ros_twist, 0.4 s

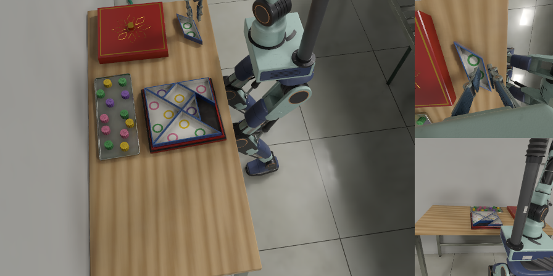R 291 -211 71, 1 0 -100, -99 -17 -1, 22. Base. Camera 420 1099 1378, -6 -48 -88, -99 15 -1

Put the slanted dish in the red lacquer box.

twist: {linear: {x: -0.002, y: 0.012, z: -0.029}, angular: {x: 0.00, y: 0.00, z: 0.00}}
gripper: {position: 0.022}
cmd_vel: {linear: {x: 0.000, y: 0.001}, angular: {z: 0.000}}
